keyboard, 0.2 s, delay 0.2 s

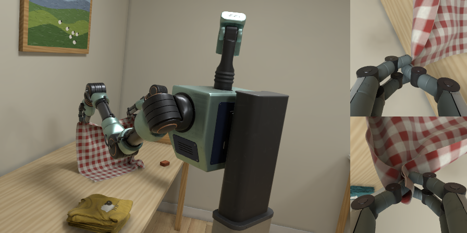R -191 374 1733, -57 70 43, -75 -23 -62, 0, tips 0 -6 142, 12 8 144, -12 6 144. L -402 373 1549, -36 71 61, 43 71 -56, 0, tips 0 -1 141, 12 -4 146, -12 3 143. Base. Camera 646, 2 19 98, 99 -12 0

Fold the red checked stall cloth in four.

R> a9 f15 w10 i1 j1 L> a8 f15 w10 j1
